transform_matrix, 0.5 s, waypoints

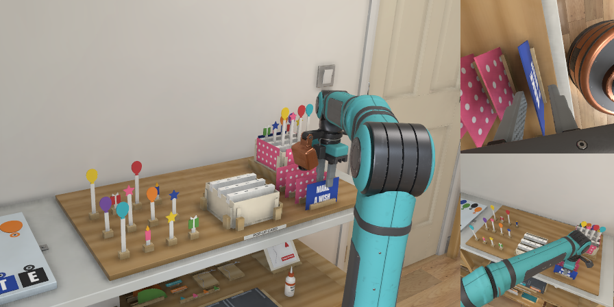R 347 -455 98, 0 0 -100, -92 40 0, 29. Base. Camera -136 785 654, 51 -78 -35, -83 -56 4
matrix: -0.399 -0.917 -0.001 0.347 -0.917 0.399 0.003 -0.455 -0.003 0.002 -1.000 0.098; gripper: 0.029
base: 0.000 0.000 0.000

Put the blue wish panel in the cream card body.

matrix: -0.400 -0.916 0.000 0.349 -0.916 0.400 0.005 -0.456 -0.005 0.002 -1.000 0.099; gripper: 0.000
